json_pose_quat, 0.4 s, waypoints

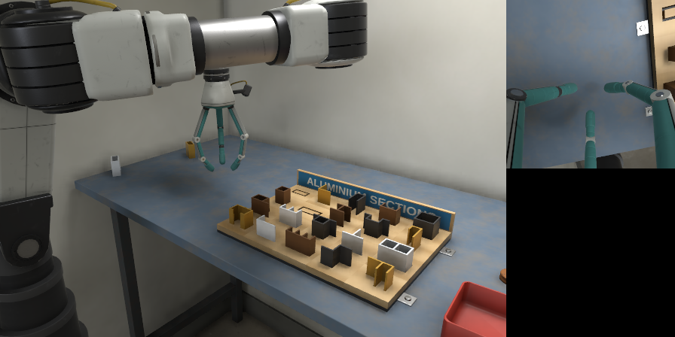R 467 -10 878, 0 -2 -100, -65 -76 1, 46, tips 0 -30 199, 26 15 200, -25 14 200. Base. Camera -139 -729 1217, 66 67 -35, 71 -71 -2
{"arm": {"position": [0.467, -0.010, 0.878], "rotation": [0.009, 0.937, -0.349, 0.006], "gripper": 0.046, "thumb": [0.000, -0.030, 0.199], "index": [0.026, 0.015, 0.200], "middle": [-0.025, 0.014, 0.200]}, "base": [0.000, 0.000, 0.000]}

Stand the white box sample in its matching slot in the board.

{"arm": {"position": [0.417, 0.144, 0.878], "rotation": [0.004, 0.911, -0.412, 0.001], "middle": [-0.025, 0.014, 0.199]}}
